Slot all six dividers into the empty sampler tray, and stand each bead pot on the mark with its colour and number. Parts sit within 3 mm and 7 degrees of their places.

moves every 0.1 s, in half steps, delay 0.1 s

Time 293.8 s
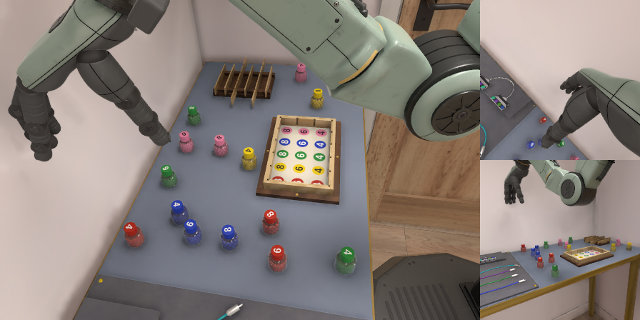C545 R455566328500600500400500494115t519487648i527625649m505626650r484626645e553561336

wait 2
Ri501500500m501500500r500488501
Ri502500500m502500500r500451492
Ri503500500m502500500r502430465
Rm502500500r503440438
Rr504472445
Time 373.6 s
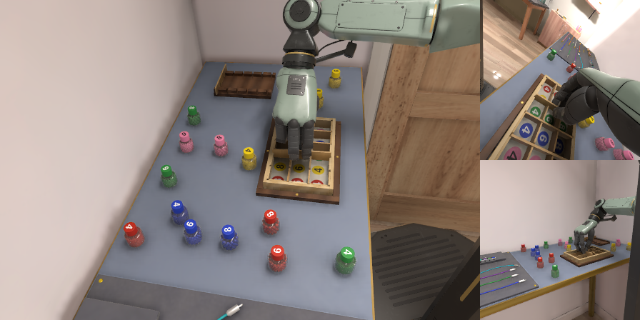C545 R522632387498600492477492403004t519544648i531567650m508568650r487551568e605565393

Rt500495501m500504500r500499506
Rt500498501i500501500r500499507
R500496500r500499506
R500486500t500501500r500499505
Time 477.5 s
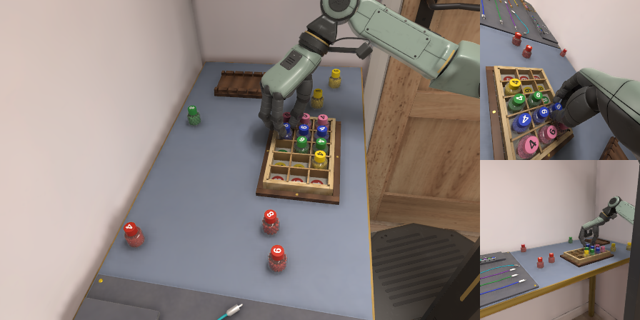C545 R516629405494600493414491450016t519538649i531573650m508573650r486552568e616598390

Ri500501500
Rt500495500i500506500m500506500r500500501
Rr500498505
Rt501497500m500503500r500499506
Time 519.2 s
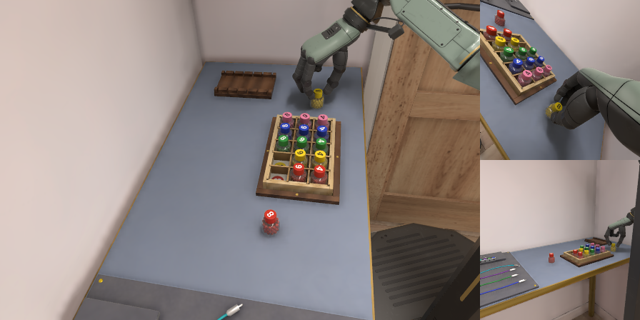C545 R539630438493600499402493482025t519534649i531579650m508579649r487549580e624598385

hold
Rt500504500i500498501m500497501
Rt500505500i500496501m500496501
Rt500505500i500495500m500495500
Rt500505500i500493500m500494500
Rt500505500i500493500m500494500
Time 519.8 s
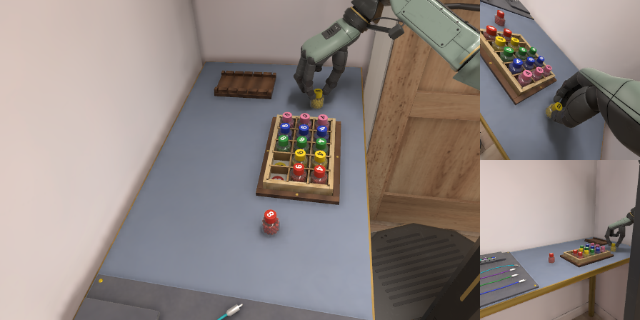C545 R539630438493600499402493482016t519539649i531574650m508574650r487549580e624598385

Rt500500499i500499500m500494500
Rt501505498i499498498m500498498
Rt501510497i499496498m500498498r500500497
Rt501513497m500498498r500500496
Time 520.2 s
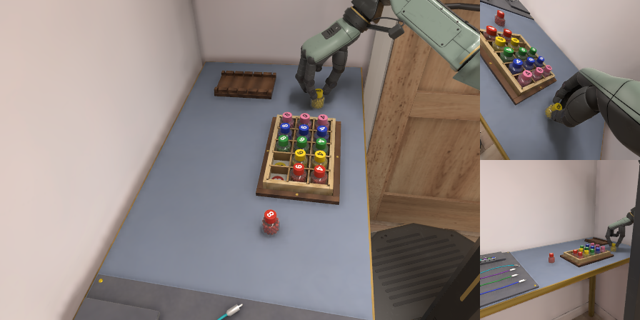C545 R539630438493600499402493482014t519539649i531572650m508572650r487549579e624598385

Rt501510498
Rr500500497
Rm499496498r500500497
R500486500i499495498r500500497
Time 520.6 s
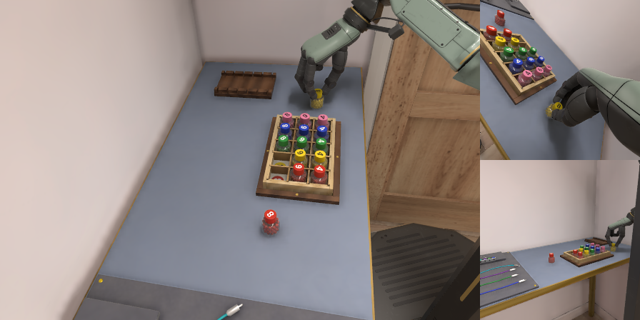C545 R539630438493600499402493482013t519540649i531573650m508572650r487549574e624598385

R500464500r500500497
R496444495t501509497r500501497
R491428482500496500500t501510497r500501497
R479434458500488500500i499494499r500501497
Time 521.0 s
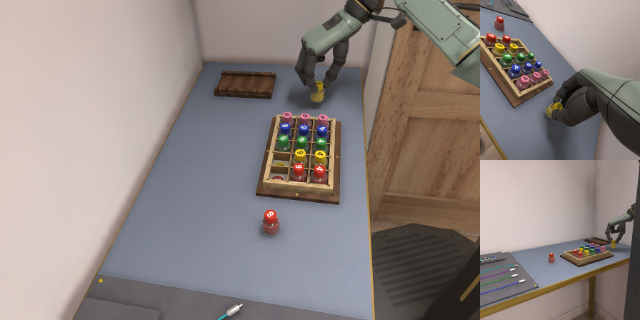C545 R539621437493600499402493481013t519540649i531573650m508572650r487549571e622598388

R466458433500484500500t501511497m500495498
R456482415500482500500i498493498r500501498
R452494408498480501500r500502499
R451498406498478501500
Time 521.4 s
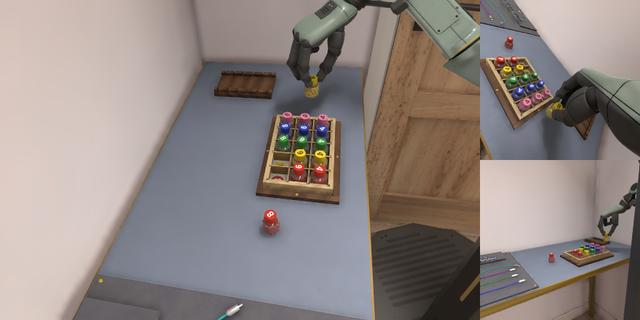C545 R531613421494600499405494469012t519540649i531572650m508572650r487550568e620598389

R452500408498478501500i499494498
R454502407498480501500
R454502407498482501500
R455508411499486502500
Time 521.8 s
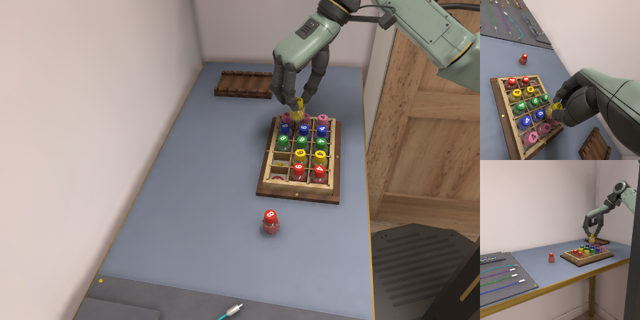C545 R519613398495600498412494453013t519540649i531572650m508572650r487552568e616598389

R460518422499492502500
R471528444
R485538471
R495534491
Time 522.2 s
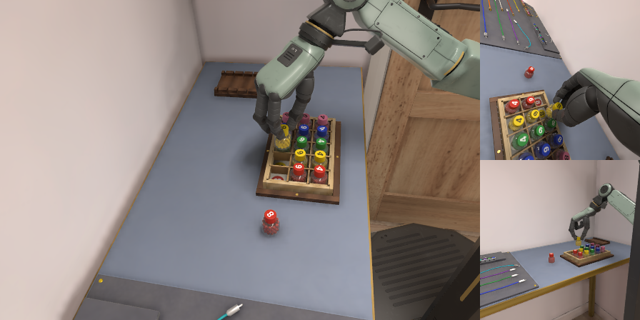C545 R512619385495600498414494450013t519540649i531572650m508572650r487552568e616598389

R500518500
R502504501498498501500
R500500500
hold
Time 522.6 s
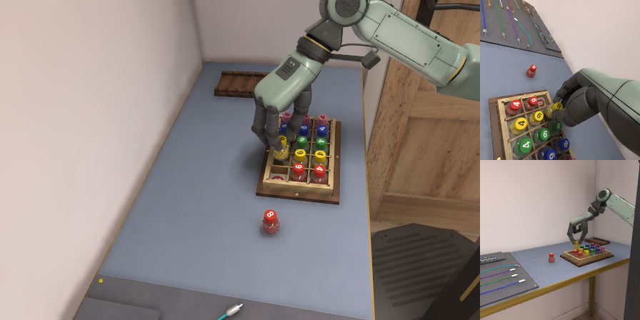C545 R512621385494600497414493449013t519540649i531572650m508572650r487552568e616598388

hold
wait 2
R500504500
R500508500499500498500
R500512500
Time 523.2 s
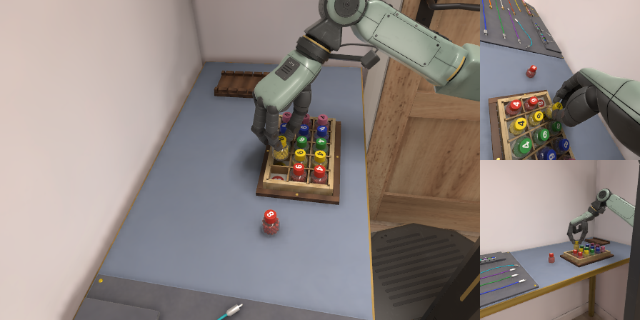C545 R512621385494600496414493449013t519540649i531572650m508572650r487552568e616598388

R500516500499500498500
R500520500
R500522500
R500520500
